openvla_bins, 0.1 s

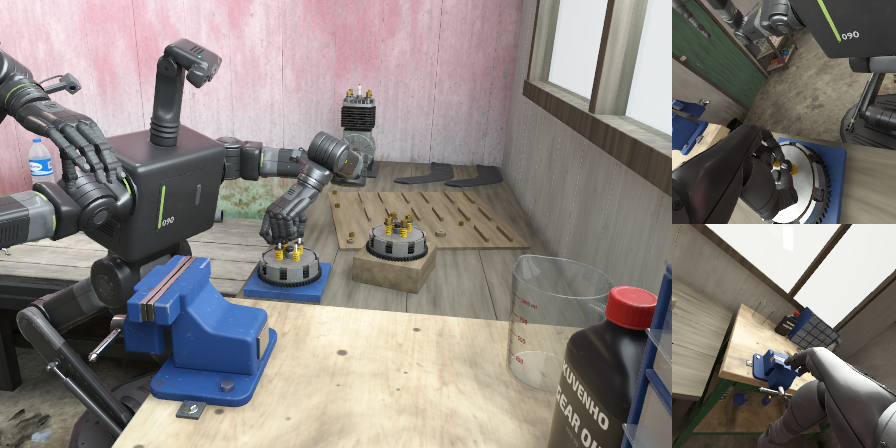R -373 -66 849, 28 95 16, 82 -15 -55, 96, tips 15 -12 123, 21 106 124, 4 106 125, -13 107 122, -28 104 102. L -112 45 1199, -2 94 35, 80 -19 57, 9, tips 18 -30 106, 18 -63 108, 6 -44 64, -10 -42 57, -22 -41 52. Base. Camera 541, 2 -94 -34

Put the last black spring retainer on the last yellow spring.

128 128 128 128 128 128 255 128 128 128 128 128 128 128 128 128 128 128 128 128 128 128 129 124 127 128 128 128 45 128 129 128 128 126 128 128 128 130 128 128 131 128 129 129 128 128 128
